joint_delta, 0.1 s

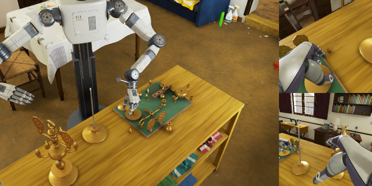R joints 31 63 -13 69 129 -77 -40, 550 -425 1178, 2 69 -72, 79 44 44, 96, tips 15 -12 123, 21 106 124, 4 106 125, -13 107 122, -28 104 102. L joints 45 42 -75 99 22 -48 87, 568 115 913, 6 -37 -93, -99 -14 0, 34, tips 15 -13 124, 15 -80 125, 6 -43 74, -10 -40 66, -22 -39 60. Torso joints 843. Base. Camera 1721 -324 2156, -68 31 -66, 38 93 4

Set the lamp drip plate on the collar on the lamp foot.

R500499499499499500499500 L466565516532476512542501t500500500i500500500m500500500r500500500l501500500 T501 B500500500
